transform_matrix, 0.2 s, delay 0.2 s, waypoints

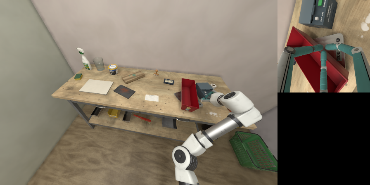R 917 -462 1046, 69 -18 -70, -67 21 -71, 7, tips 0 -8 200, 9 6 199, -9 5 200. Base. Head 5 45. Camera 414 2 1578, 70 6 -71, 9 -100 0
matrix: -0.276 -0.666 0.693 0.917 -0.961 0.214 -0.176 -0.462 -0.031 -0.715 -0.699 1.046; gripper: 0.007; thumb: 0.000 -0.008 0.200; index: 0.009 0.006 0.199; middle: -0.009 0.005 0.200
base: 0.000 0.000 0.000
head: 0.087 0.787

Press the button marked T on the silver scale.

matrix: -0.074 -0.697 0.713 0.933 -0.997 0.062 -0.043 -0.495 -0.014 -0.714 -0.700 1.019; gripper: 0.000; thumb: 0.000 -0.003 0.200; index: 0.005 0.003 0.199; middle: -0.005 0.003 0.200
